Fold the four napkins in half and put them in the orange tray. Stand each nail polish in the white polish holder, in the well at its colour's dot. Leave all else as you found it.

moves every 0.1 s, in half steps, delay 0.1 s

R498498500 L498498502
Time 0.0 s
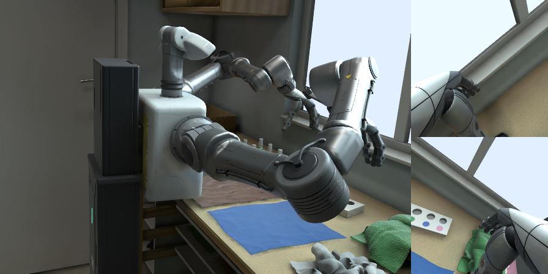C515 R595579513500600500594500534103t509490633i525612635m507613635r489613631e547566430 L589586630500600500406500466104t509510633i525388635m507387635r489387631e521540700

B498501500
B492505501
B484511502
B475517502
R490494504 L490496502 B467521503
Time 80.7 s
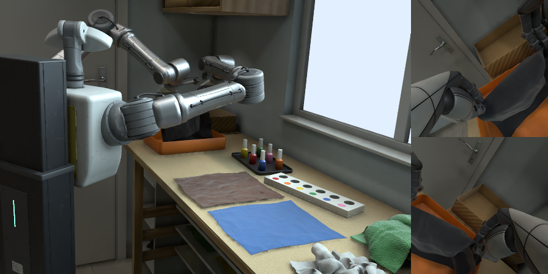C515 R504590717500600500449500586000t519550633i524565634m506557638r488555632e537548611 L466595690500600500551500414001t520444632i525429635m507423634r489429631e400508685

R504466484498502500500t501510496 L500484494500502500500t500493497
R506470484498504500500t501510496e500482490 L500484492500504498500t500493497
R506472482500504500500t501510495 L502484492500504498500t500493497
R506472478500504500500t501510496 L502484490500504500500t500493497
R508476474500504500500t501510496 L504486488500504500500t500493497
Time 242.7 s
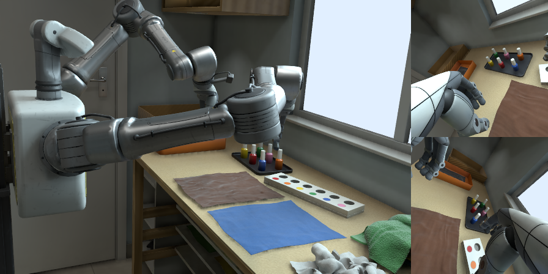C515 R557586576500600501510499599103t509490633i525612635m507613635r488613631e523545470 L507580594498600493480493402026t515470634i525429635m507428635r489428632e438499628

hold
hold
hold
hold
hold
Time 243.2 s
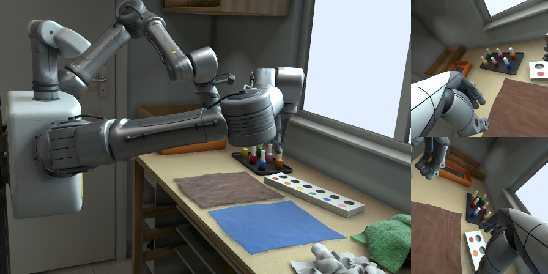C515 R557587573500600500512500599103t509490633i525612635m507613635r488613631e521545467 L508581592498600493479492403026t515470634i525429635m507428635r489428632e440499627

R492498498500504500500t500502500i500499500m500498500r500499500 L496498500500504500500t500501500i500498500m500499500r500499500
R488500500500510500500t501505501m500497500r500498500 L498500506500508500500t500502500
R484500498500516500500i500496500m500495500r500495500 L500502512502514498500t499503500i500497500m500497500r500497500
R480500494500520500500t500507502i500501500m500498501r500494500 L502502512502518498500t500502500m500498500r500498500
R478502492500522500500t500502500i501505498m500498500r500499500 L500502512504520498500t499504500i500496500m500496500r500496500
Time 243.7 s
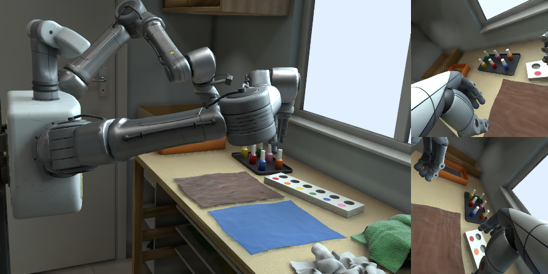C515 R555587572500600500520500598097t509494634i524605637m507609635r488610631e521544465 L508581593498600494471494404030t515472634i525426635m507426635r489426632e439499628

R476506494500524500500t501504500i501503498m500496500r500498500 L500504512504522498500t500502500i500499500m500499500r500499500
R474508494500526500500i500498499m500493500r500495500 L502508514502524498500t499504500i500496500m500496500r500496500
R474510494500528500500t501504500i500494499m500494500r500493500 L502512516502526498500t500501500i500499500m500499500r500499500
R474510494500528500500t501504500m500495500r500491500 L502514516502524498500t499504500i500495500m500495500r500495500
R474512492500526500500t501505500m500494500 L500514514504524498500t500501500i500499500m500499500r500499500
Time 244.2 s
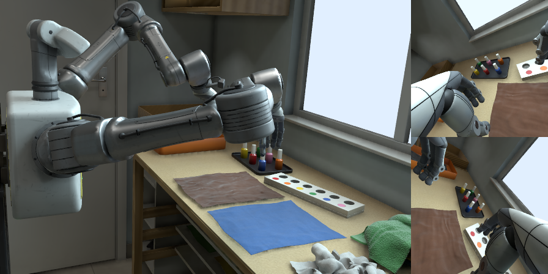C515 R548589570500600500544500590084t510501634i524600637m507602635r488601631e519541460 L509584597498600497450497413038t514476634i525422635m507422635r489421632e437502636

R474514492500526500500t501507500i500497499m500492500r500495500 L500514512502524498500t499505500i500496500m500496500r500496500
R474516492500526500500t501509500i500494499m500490500r500495500e498496500 L500516514502524496500t500501500i500499500m500499500r500499500
R474516494500528500500t502510500i500491500m500495500r500495500 L502518514502524496500t499505500i500496500m500496500r500496500
R474516494498528500500t501504500i500491500m500495500r500495500 L502520516502524498500t499506500i500493500m500493500r500493500
R472520492498526500500t501503500i500495500m500496500r500495500 L502524516502524500500t499506500e494520528
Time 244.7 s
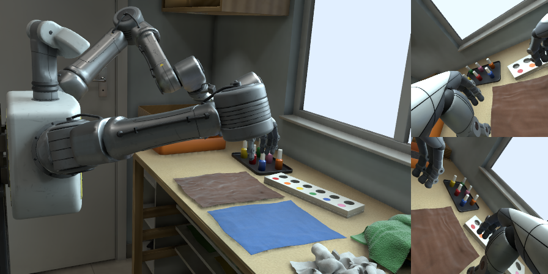C515 R543593568500600501562499578064t512512634i525593635m506592635r489593631e518540459 L510588600500600500434500425047t513481634i525418635m507418635r489417632e435506642

R470524490500526500500i501500500m500499500r500496500 L502530518500524500500e494524530
R468528490500526500500t500506500i500498500m500499500r500497500 L502538518500524500500e496530536
R468530490500526500500t500501500m500499500 L502542518500524498500e500538538
R468534492498526500500t500503500m500498500 L502548518500524498500e500540536
R470538492498528500500t500499500 L502552516498524500500
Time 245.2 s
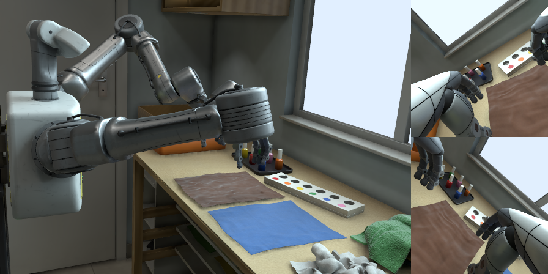C515 R535601566501600500580499559056t513515634i525587636m506588635r489588631e519543460 L511599605500600501418500442057t513485634i525412635m507412635r489412632e433514651

R476538492500528500500t500499500 L502552514498524500500
R480540494500526500500 L502552512500524500500
R486542496498520500500 L500552506500520498500
R492544498498516500500 L498552502498514498500
R496546500 L498550500498508500500e516536512
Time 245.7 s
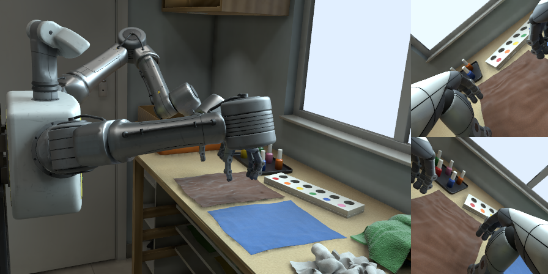C515 R531612565501600500591500541057t513514634i525587636m506588635r489588631e522549466 L512612607500600500409500459057t513485634i525412635m507412635r489412632e434525659

R498548500 L498550500e520532504
R500544498 L498544498
R500540498 L498538500
R498528500 L498528500
R496522500e504512502 L498520500
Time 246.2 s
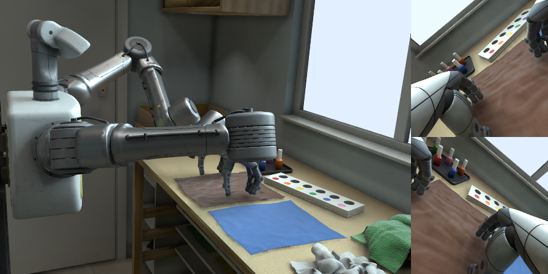C515 R531623565500600499591500540057t513514634i525587636m506588635r489588631e524556467 L512623607500600500408500460057t513485634i525412635m507412635r489412632e438532660

hold
R498502498
hold
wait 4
R500498500 L500498500
hold
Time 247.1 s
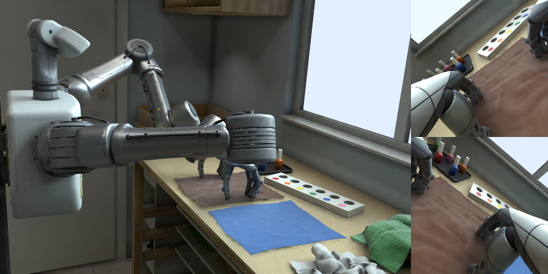C515 R531625564500600499591500540057t513514634i525587636m506588635r489588631e524556467 L512625608500600500408500460057t513485634i525412635m507412635r489412632e439533660

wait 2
L498500498
R498500498 L498502498
R498502498
L498502500
R498502500 L498502500
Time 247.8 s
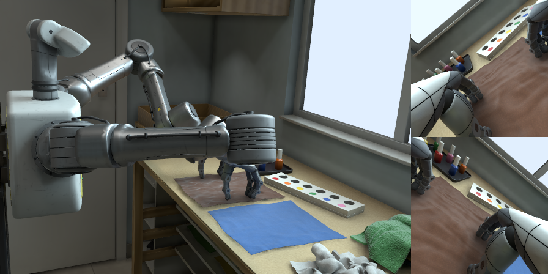C515 R531625564500600499591500540057t513514634i525587636m506588635r489588631e524556467 L512625607500600500408500460057t513485634i525412635m507412635r489412632e439533660

hold
R498502500 L498500500
L498502500m499500500
R498502500
R498504500500500502500 L498504500
Ri501501500
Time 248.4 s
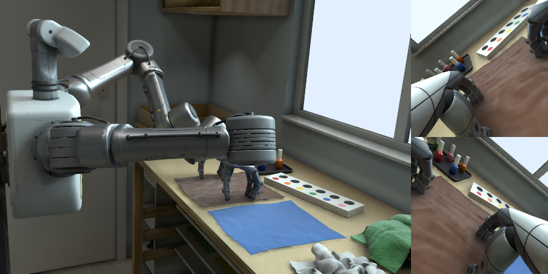C515 R531626564501600500591500540057t513514634i524587636m506588635r489588631e524557468 L512626607500600500408500460057t513486634i525412635m507412635r489412632e439534660

Lm500500501
Lt500501500
hold
R498504498t501503500i500497500m500497500r500497500 L496504500t501497500i500504501m500503501r500504500
R494504498t501505500i500495500m500495500r500495500 L494504498t501495500i500505500m500505500r500505500
R492504496r500495500 L492504498i500505500r500505500
R492504496t501505500i500495500m500495500r500495500 L490504496t501495500i500506500r500506500
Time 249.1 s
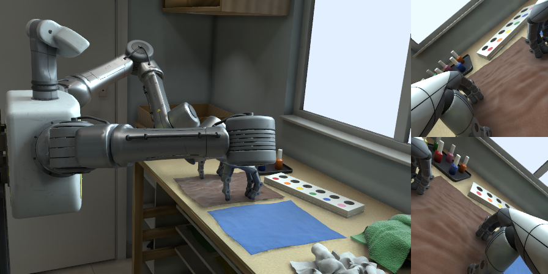C515 R531626564500600500592500540053t513516634i525586635m507585635r489585631e524557467 L512626607501600500408501460053t513484634i525416635m507414635r489415632e439534660

R492504496t501504500i500495500m500496500r500495500 L492504496i500505500m500505500r500506500
R492504496t501504500m500496500r500495500 L492504496t501496500i500505500m500505500r500506500
R490504496t501504500i500495500m500496500r500495500 L490504496t501496500i500506500m500505500r500506500
R490504496t501504500i500494500m500496500r500495500 L490504496t501496500m500505500r500506500
R490504496t501504500m500496500r500495500 L490504496t501496500i499506500m500505500r500506500
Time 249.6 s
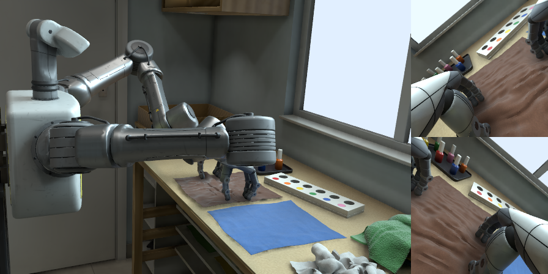C515 R529626564500600500591500540044t514522634i525585636m506579635r489577631e524557467 L511626607501600500408500460041t514478634i526419636m507421635r489424632e439534661

R490504496t501504500m500496500r500495500 L490504496t501496500i499502499m500505500r500506500
R490504496i500494499m500496500r500495500 L490504496t501496500m500505500r500506500
R490504496t501503500i500493499m500496500r500495500 L490504496t501496500m500505500r500506500
R490504496t500503500m500496500r500495500 L492504496t501496500m500505500r500506499
Rt500503500i499495500m500496500r500495500 L492504496t501497500i500499500m500505500r500506499
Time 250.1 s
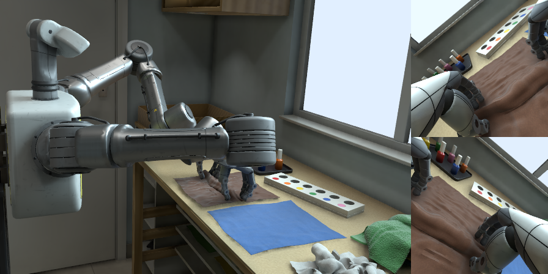C515 R528626563500600500591500540034t515527634i525581635m506574635r489570631e524557466 L509626606500600500408500460031t515472634i525421635m507428635r489433632e438534661

R492504498m500496500r500495500 L492502496t501497500m500505500r500506500
R490504496t500503500i500496500m500496500r500495500 L492502494t501497500m500505500
R490504496i500495500m500496500r500495500 L490504494t500497500m500505500r500505500
R490504494t500503501m500496501r500495500 Lt500497500m500505500r500506500
R490504496t500503501i500494500m500496501r500495500 L490502496t500497500m500505500r500506500
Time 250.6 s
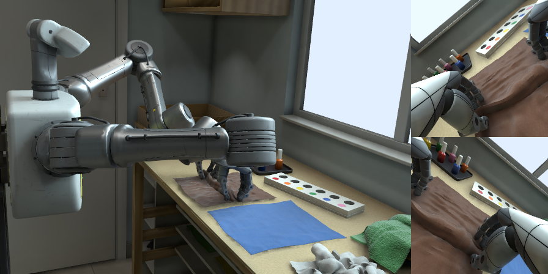C515 R526626562500600500592500540024t515532634i525578636m506567635r489562631e524557466 L508626605500600500408500460022t516466634i525421635m507434635r489442631e438534661

R490504496t501503501i500493500m500495500r500495500 L490504496t500497500m500505500r500505500
R490504496t501505500i500494500m500494500r500495500 L490504496m500505500r500504500
R490504496t501505500i500494500m500494500r500495500 L492502496t500497500m500505500
R490502496t501505500i499493500m500494500r500495500 L492502496m500499500
R490502496t501505500i499493499m500494499r500496500 L490504496t500497500m500498500
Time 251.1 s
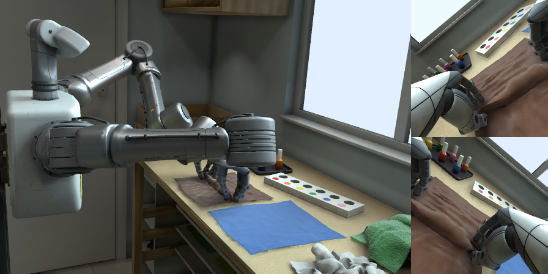C515 R525625562500600500591500540010t517539635i525570636m507561636r489555632e524557466 L506626605500600500408500460015t517462634i525420635m507441635r489449632e438534661

R492504496t501505500i500492499m500494499
Rt501505500i500493499m500494499 L494502498t500498500i500499500
R496502498t501505500i500494500m500499500 L496502498t500498501
Rt501506500i500495500 Lt500498501
Rt501508499i500495500 Lt500497500
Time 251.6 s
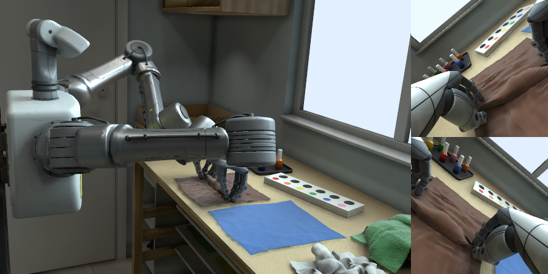C515 R524625561500600500591500540001t517542635i525561635m507558636r489552632e524557466 L505626604500600500408500460014t517459634i525419635m507438635r489449632e438534661

Rt501504499i500494500 Lt501496500
Ri499493499 Lt501496500
Rt501509497i499495498m500496498
Rt502518494i498492496m499494497 Lt501494500
Rt503526491i497489495m499492496 Lt501495498i500501500m500501499r500487500
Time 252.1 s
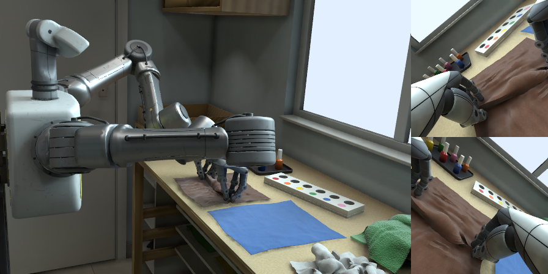C515 R524625561500600500591500540000t517543636i525558636m507558636r489551632e524557466 L505625604500600500408500460012t517456635i525418635m507438635r489449632e438534661

Rt503527490i497488495m499492496 Lt501487495i500506499m500504498r500485500
Rt503526490 Lt502480492i499511499m499506498r500488500
Rt503525490 Lt502481492i499511498m499506498
Rt503525490 Lt501484493
Rt503525490 Lt501486494m500507498
